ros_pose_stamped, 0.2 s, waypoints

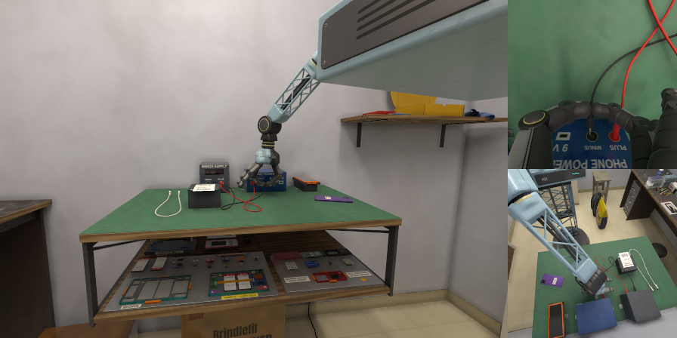R 866 -26 865, 5 5 -100, 21 98 6, 0, tips 0 -14 158, 30 118 162, 0 8 160, -30 117 163. Camera -81 423 1076, 92 -38 -12, -38 -92 1
pose: {position: {x: 0.8659, y: -0.0262, z: 0.8651}, orientation: {x: 0.107, y: 0.994, z: 0.026, w: 0.020}}
gripper: {position: 0.0000}
thumb: {thumb_x: 0.0000, thumb_y: -0.0142, thumb_z: 0.1575}
index: {index_x: 0.0303, index_y: 0.1181, index_z: 0.1624}
middle: {middle_x: 0.0000, middle_y: 0.0077, middle_z: 0.1601}
ring: {ring_x: -0.0303, ring_y: 0.1169, ring_z: 0.1626}

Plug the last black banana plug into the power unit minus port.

pose: {position: {x: 0.8727, y: -0.0230, z: 0.8646}, orientation: {x: 0.108, y: 0.993, z: 0.029, w: -0.019}}
thumb: {thumb_x: 0.0000, thumb_y: -0.0109, thumb_z: 0.1554}
index: {index_x: 0.0303, index_y: 0.1184, index_z: 0.1621}
middle: {middle_x: 0.0000, middle_y: 0.0017, middle_z: 0.1570}
ring: {ring_x: -0.0303, ring_y: 0.1170, ring_z: 0.1625}
